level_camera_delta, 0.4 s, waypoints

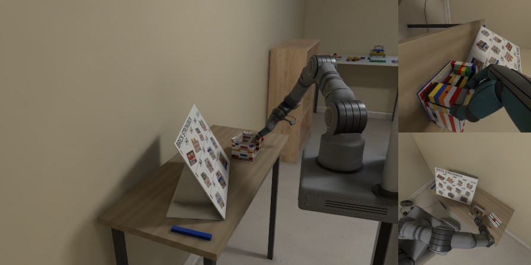R 258 576 1406, -62 73 28, -41 0 -91, 16, tips 12 19 104, 12 59 105, 6 38 53. Base. Camera 654, -1 37 93, 100 3 0

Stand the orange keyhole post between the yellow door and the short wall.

R494505500500500499485t501509498i501491498 B500501500
